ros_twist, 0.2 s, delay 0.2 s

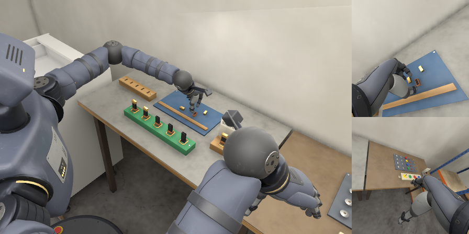R 579 -321 333, 0 0 -100, 100 0 0, 96, tips 15 -12 123, 21 106 124, 4 106 125, -13 107 122, -28 104 102. L 626 325 55, 0 0 -100, -71 -71 1, 17, tips 15 -24 124, 15 -69 125, 6 -43 74, -10 -40 66, -21 -39 60. Base. Camera 313 -547 802, 19 73 -66, 97 -22 3

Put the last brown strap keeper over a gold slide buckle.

right_twist: {linear: {x: 0.000, y: 0.000, z: 0.000}, angular: {x: 0.00, y: 0.00, z: 0.00}}
right_gripper: {position: 0.096}
right_thumb: {thumb_x: 0.000, thumb_y: 0.000, thumb_z: 0.000}
right_index: {index_x: 0.000, index_y: 0.000, index_z: 0.000}
right_middle: {middle_x: 0.000, middle_y: 0.000, middle_z: 0.000}
right_ring: {ring_x: 0.000, ring_y: 0.000, ring_z: 0.000}
right_little: {little_x: 0.000, little_y: 0.000, little_z: 0.000}
left_twist: {linear: {x: 0.000, y: -0.002, z: -0.073}, angular: {x: 0.02, y: -0.04, z: -0.04}}
left_gripper: {position: 0.017}
left_thumb: {thumb_x: 0.000, thumb_y: 0.000, thumb_z: 0.000}
left_index: {index_x: 0.000, index_y: 0.000, index_z: 0.000}
left_middle: {middle_x: 0.000, middle_y: 0.000, middle_z: 0.000}
left_ring: {ring_x: 0.000, ring_y: 0.000, ring_z: 0.000}
left_little: {little_x: 0.000, little_y: 0.000, little_z: 0.000}
cmd_vel: {linear: {x: 0.000, y: 0.000}, angular: {z: 0.00}}
